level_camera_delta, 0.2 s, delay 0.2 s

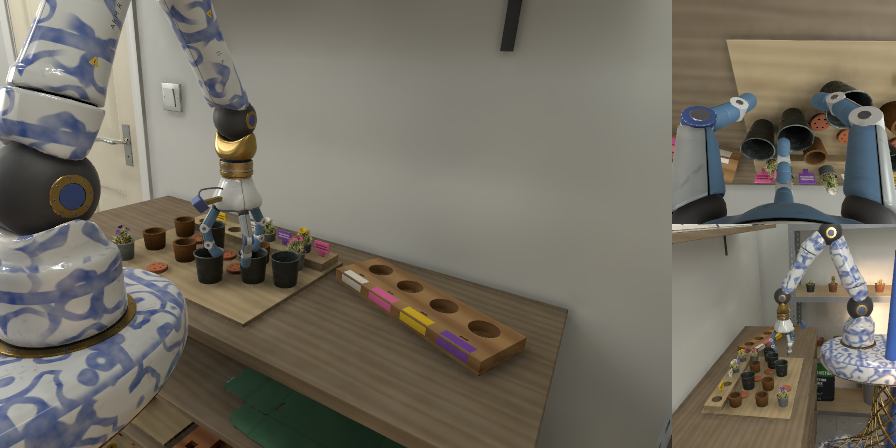R -171 336 771, 0 100 -1, -47 1 88, 71, tips 0 -43 147, 38 21 147, -38 21 147. Base. Camera 435, 2 33 94, 100 -5 0

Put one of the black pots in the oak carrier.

R507491526500517500501t500500500i500500500m500500500 B500500500
